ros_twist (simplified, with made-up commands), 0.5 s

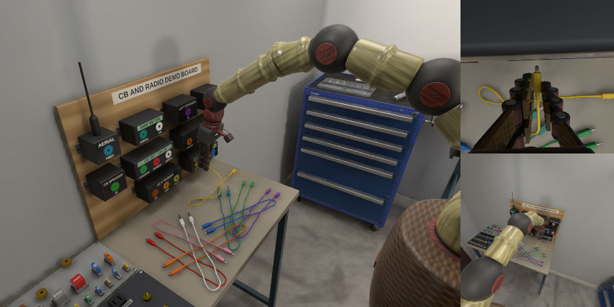R 850 52 112, 20 2 -98, 11 -99 0, 10. Camera 158 736 743, 55 -66 -52, -77 -64 1

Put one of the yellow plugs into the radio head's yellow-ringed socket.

twist: {linear: {x: 0.046, y: 0.004, z: 0.005}, angular: {x: 0.01, y: -0.07, z: 0.01}}
gripper: {position: 0.000}
